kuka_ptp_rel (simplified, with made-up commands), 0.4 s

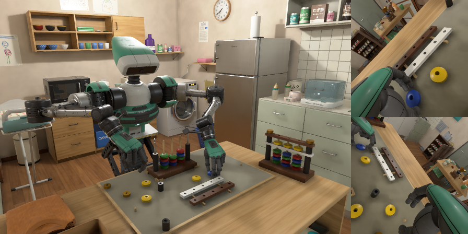R joints 110 71 -95 106 91 -56 5, 548 -259 147, 0 0 -100, 86 50 1, 46, tips 15 16 124, 23 77 125, 7 77 126, -10 41 66, -21 39 59. L joints 99 42 -101 100 57 -54 57, 584 92 30, -1 -1 -100, -97 26 0, 40, tips 15 -19 124, 24 -74 125, 6 -75 125, -10 -40 66, -21 -39 59. Torso joints 206. Base. Camera 1298 -607 557, -78 56 -27, 59 81 -2

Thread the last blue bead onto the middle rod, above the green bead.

R: GRIP(45.8)
L: PTP_REL {A1 -0.31, A2 0.07, A3 -0.08, A4 0.05, A5 -0.40, A6 0.19, A7 0.20}
L: GRIP(28.4)
L: SET_thumb({thumb_x 0.1, thumb_y -1.9, thumb_z 0.1})
L: SET_index({index_x 0.0, index_y 6.2, index_z 0.0})
L: SET_middle({middle_x 0.0, middle_y 5.0, middle_z 0.0})
